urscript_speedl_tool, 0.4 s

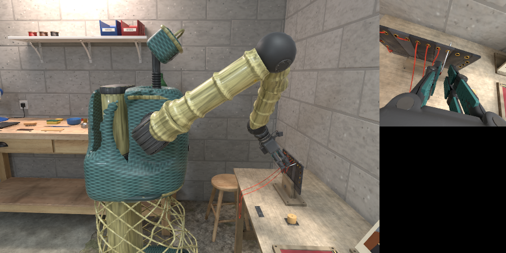R 457 423 1101, 61 79 -2, -5 1 -100, 18. Base. Camera 1326, 0 22 98, 100 0 0

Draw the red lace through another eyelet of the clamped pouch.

speedl(in_tool([-0.043, 0.002, 0.034, 0.00, -0.21, 0.00]), a=5)
rq_move(214)
set_base([0.000, 0.000, 0.000])
